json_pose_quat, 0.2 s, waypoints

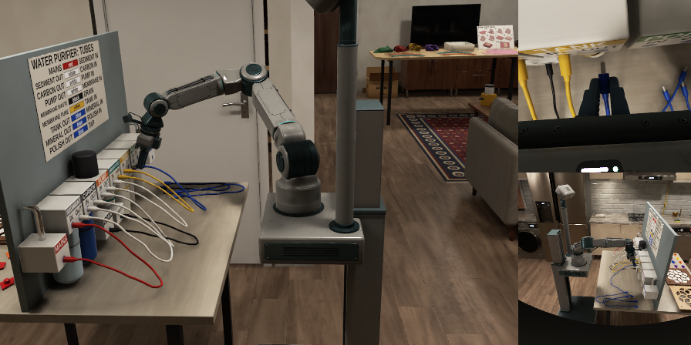R 609 -135 198, 34 -1 -94, -1 -100 1, 13. Base. Camera 22 1564 768, 10 -94 -33, -100 -9 -4
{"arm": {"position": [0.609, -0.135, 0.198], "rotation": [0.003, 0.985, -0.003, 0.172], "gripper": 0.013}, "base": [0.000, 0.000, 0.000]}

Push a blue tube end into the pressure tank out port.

{"arm": {"position": [0.620, -0.135, 0.198], "rotation": [0.003, 0.985, -0.006, 0.171], "gripper": 0.000}}
